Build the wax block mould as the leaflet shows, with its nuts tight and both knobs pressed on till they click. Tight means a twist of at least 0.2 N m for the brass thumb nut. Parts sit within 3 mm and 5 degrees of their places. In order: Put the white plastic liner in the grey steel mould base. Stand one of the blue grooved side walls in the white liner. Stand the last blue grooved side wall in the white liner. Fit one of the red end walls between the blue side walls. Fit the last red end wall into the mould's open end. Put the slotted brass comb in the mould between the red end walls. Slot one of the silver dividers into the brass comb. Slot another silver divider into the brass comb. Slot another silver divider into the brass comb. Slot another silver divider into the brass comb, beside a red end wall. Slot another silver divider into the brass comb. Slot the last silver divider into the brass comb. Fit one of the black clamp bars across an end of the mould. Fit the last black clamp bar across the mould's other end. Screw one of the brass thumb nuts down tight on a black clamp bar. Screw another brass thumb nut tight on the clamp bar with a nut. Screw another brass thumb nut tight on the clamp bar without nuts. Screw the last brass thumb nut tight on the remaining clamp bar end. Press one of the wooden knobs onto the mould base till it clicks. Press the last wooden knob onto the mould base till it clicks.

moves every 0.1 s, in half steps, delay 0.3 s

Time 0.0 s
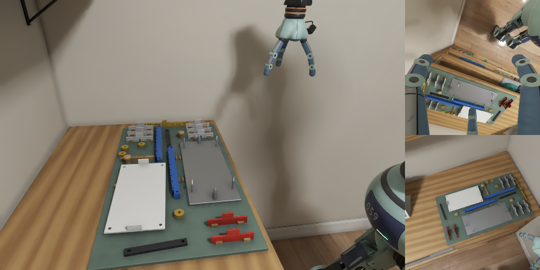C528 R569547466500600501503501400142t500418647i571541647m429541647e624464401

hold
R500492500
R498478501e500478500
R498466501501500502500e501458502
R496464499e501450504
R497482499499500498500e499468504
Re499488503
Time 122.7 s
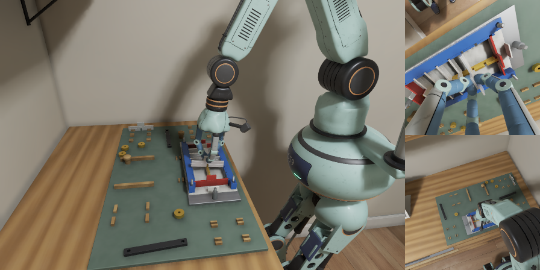C528 R506601416488599493425486436000t500494646i509506646m494503645e560466432

R501504504
R500504508
R502502508500502500500
R502502502500502498500
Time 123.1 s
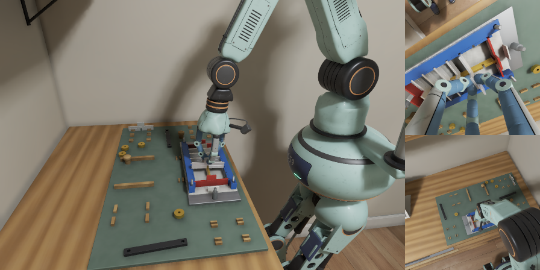C528 R507602415489599493425487436000t500494646i509505646m495503645e559466432

R503502495502500498500
R501502494501498496500
R501502494501496496500
R500502500501498496500
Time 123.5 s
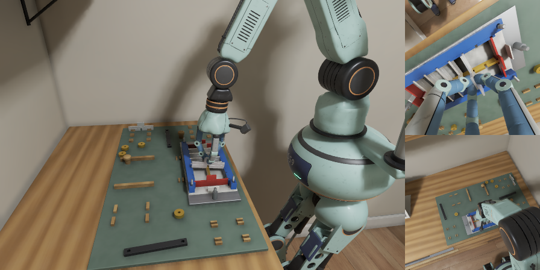C528 R507602416490599492424487436000t500494646i509506646m494502645e559467432

R499502504499502496500
R499504506500504498500
R499502504502504498500
R498502500501500496500
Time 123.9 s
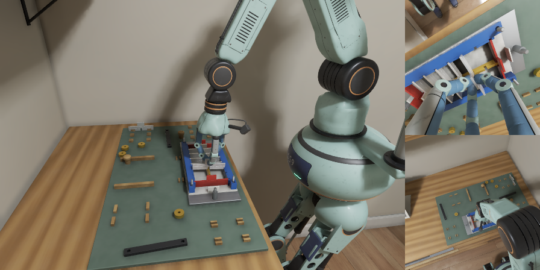C528 R507603415493600493425490435000t500494646i509505646m494502645e558467431

R497504495501496496500
R497504495501496496500
R498504498499500496500
R498506500
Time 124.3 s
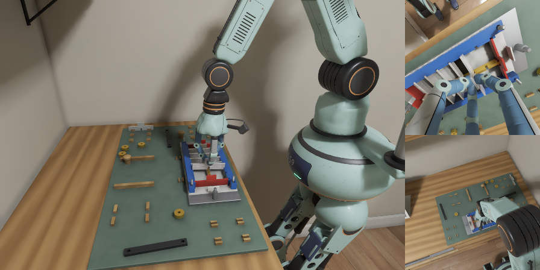C528 R507603416495600494423492436000t500494646i509505646m495503645e557468432

R496506501
R496504501
R496504499
R498504500
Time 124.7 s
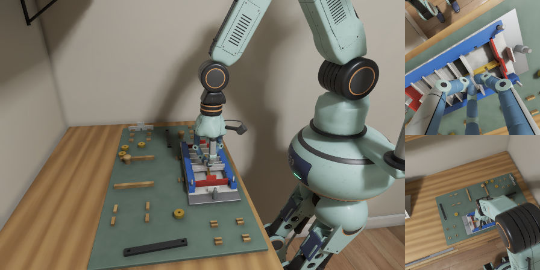C528 R506605416498600494424494436000t500494646i509505646m494502645e555470431

R502504500
R502506500
R500510500
R500508500
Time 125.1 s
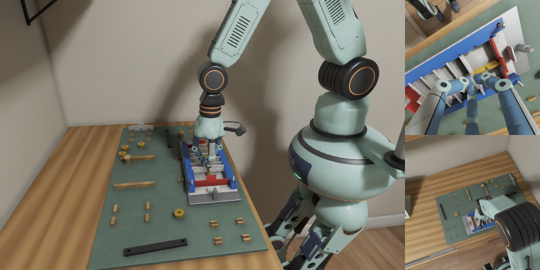C528 R506605416498600494424494436000t500494646i509505646m495502645e554470431

hold
hold
Rt500510494i485492491m514493491
R500500500t500499500i499500500m501500500
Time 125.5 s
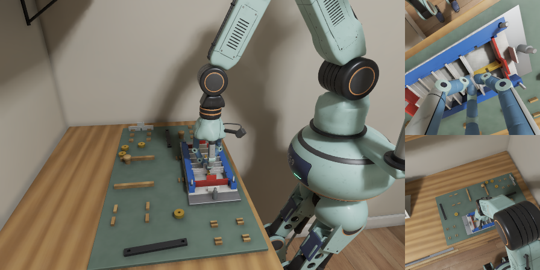C528 R506607416498600494424494436000t500494646i509505646m494502645e553471431

R500500500502500498500t500498500i502501500m498501500
R500496500t500497500i503502500m497502500
R500482500500500500500t500497499i503502499m497503499
R496468503t500501500i499500500m500501500
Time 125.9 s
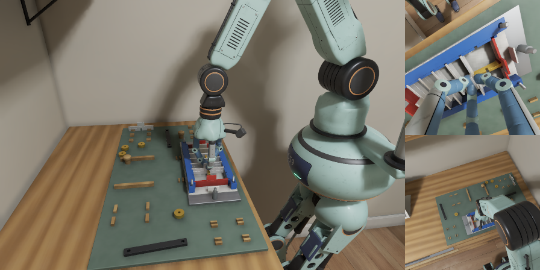C528 R506607416498600494424494436001t500492646i510505646m494502646e553471431

R482470520t500494500i503502500m495504501
R465480542i502501500m494504501
R447490562502500500500i502501500
R433496575t500497501
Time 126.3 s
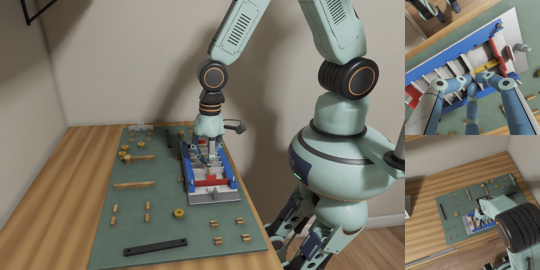C528 R506603416498600494424495436007t500489646i513507646m491504645e555469431

R427500582502502500500
R427500584
R427500584504502501500
R425500584
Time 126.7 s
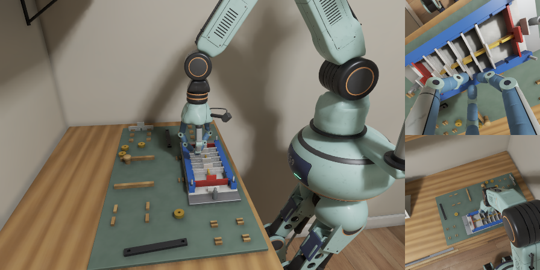C528 R495600428498600495424495436017t500483646i515508646m486508646e552471437

R425500582
R425502584502500502500
R427502584504500501500
R427500584
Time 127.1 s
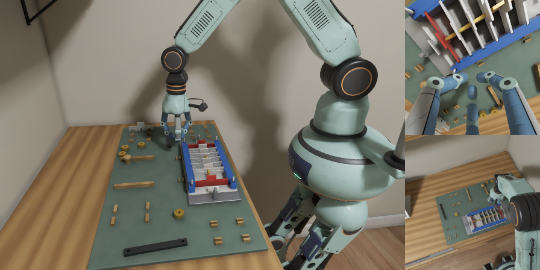C528 R477600450499600496423497437018t500482647i515508646m485508646e541480447

R425500582502502502500
R427502582502502502500
R427502584
R430502579504500501500
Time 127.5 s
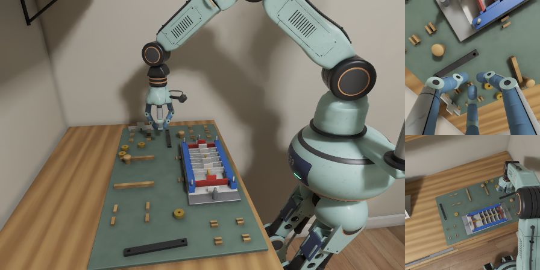C528 R462600466499600498423498437018t500482647i515508646m485508646e534489454

R442506565
R456512547
R475516527
R490514510
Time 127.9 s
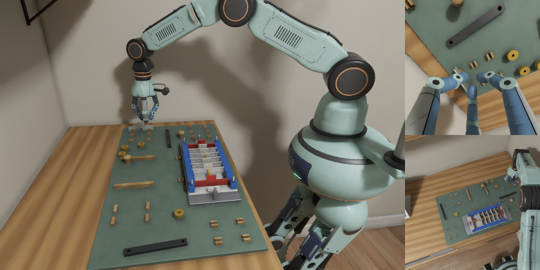C528 R447600484499600499422499437018t500482647i515508646m485508646e525506463

R498508502
hold
hold
hold
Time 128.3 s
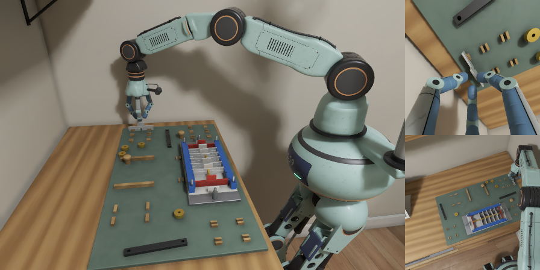C528 R441603491499600500422499437018t500482647i515508646m485508646e521517467

R498512498500502498500
R498524498
R498528500
R500524500
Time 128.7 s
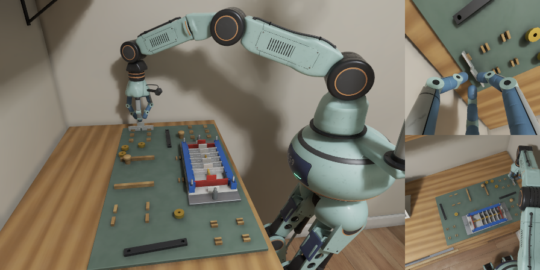C528 R441603491499600500422499437018t500482647i515508646m485508646e521518467

R500518500
R500510500t500506499i496498500m504498500
hold
Rt500505500i496498500
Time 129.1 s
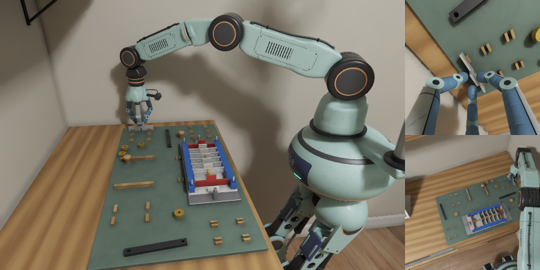C528 R440608491500600500422500438018t500482647i515508646m485508646e520521467

Rt500504500i496498500m504498500
Rt500504500i496497500
Rt500505500i500499500m504498500
Rt500505500i500500499m504498500
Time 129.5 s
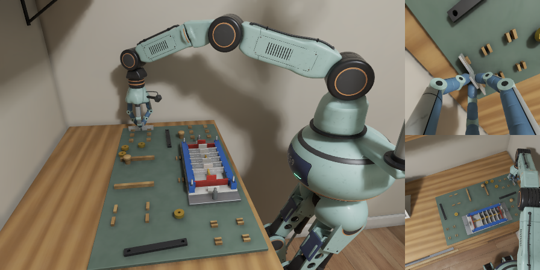C528 R440610491499600500422500438010t500488646i511507646m488507646e520521467

Rt500506500i500500499m500501500
Rt500508495i487492493m509495494
Rt500515490i477486486m519489486
R500498500t500520485i471482478m525485479
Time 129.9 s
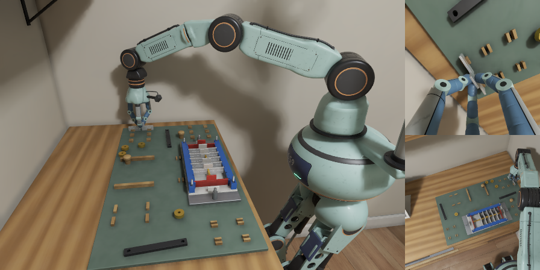C528 R440610491499600500422500438005t500492647i512507647m492505647e520521467

R500482500t500519486
R502462500t500519487
R505448495
R511444485m524487481
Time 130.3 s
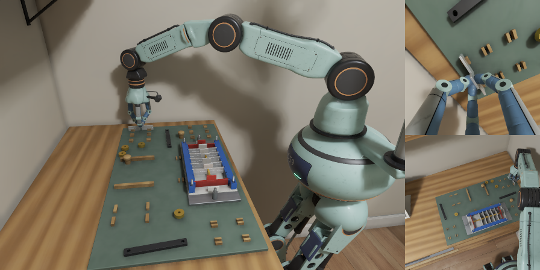C528 R440610491499600500422500438000t500494646i510506647m494503645e520521467

R526450466
R543462449498500500500
R559478429498500502500
R571492415
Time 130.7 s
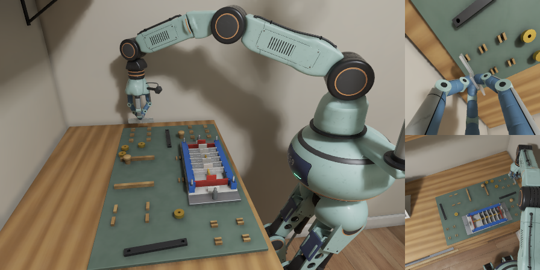C528 R441600490499600500422499438000t500494645i509505646m494503644e522514466

R576498409500500502500i472483478
R576500409498500502500
R576500409498500502500
R576500409
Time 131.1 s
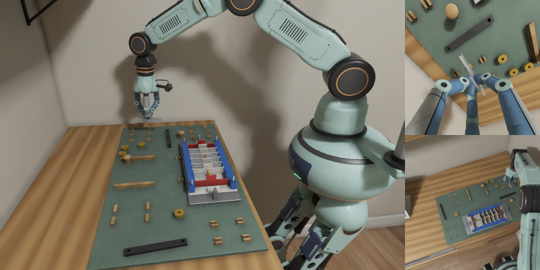C528 R455595473497600500422498438000t500494645i509505646m494503644e534489455

R576498409498500500500
R578498409498500502500t500520487
R576500409
R574500410498500500500
